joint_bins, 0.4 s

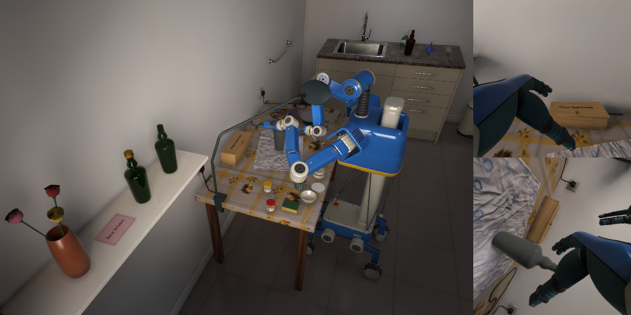R joints 127 16 -112 127 -125 99 -104, 468 -8 206, 60 -72 -36, 77 64 0, 96, tips 15 -11 123, 21 104 124, 4 104 125. L joints 43 64 -21 130 38 -79 98, 592 187 311, 50 -45 -74, -83 -50 -25, 96, tips 15 12 123, 21 -106 124, 4 -106 125. Torso joints 516. Base. Camera -141 1798 1398, 41 -69 -59, -88 -47 -7

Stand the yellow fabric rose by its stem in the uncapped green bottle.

129 127 130 128 130 130 128 255 128 128 128 128 128 128 128 128 128 126 130 130 130 129 129 129 255 128 128 128 128 128 128 128 128 128 128 116 135 126
